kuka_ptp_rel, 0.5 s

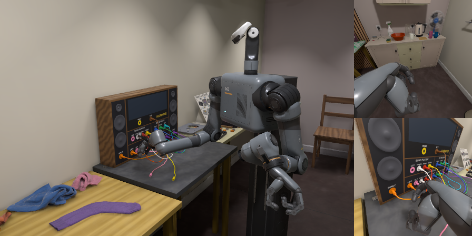R joints -6 15 -10 99 -38 -91 134, 473 -436 95, 48 -29 -83, -42 -90 8, 10, tips 18 28 107, 26 65 109, 6 44 75, -13 40 67. L joints -20 3 13 136 -31 -100 114, 316 497 212, 50 23 -84, 60 -79 13, 11, tips 18 -27 108, 26 -65 109, 6 -44 75, -13 -40 67. Torso joints 773. Base. Camera 916 1051 702, -41 -88 -25, -91 42 -1

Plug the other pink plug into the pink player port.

R: PTP_REL {A1 -11.42, A2 5.85, A3 -3.85, A4 11.06, A5 3.34, A6 12.76, A7 -8.57}
R: GRIP(9.9)
L: PTP_REL {A1 0.07, A2 0.03, A3 0.04, A4 -0.01, A5 0.03, A6 -0.06, A7 -0.04}
L: GRIP(10.4)
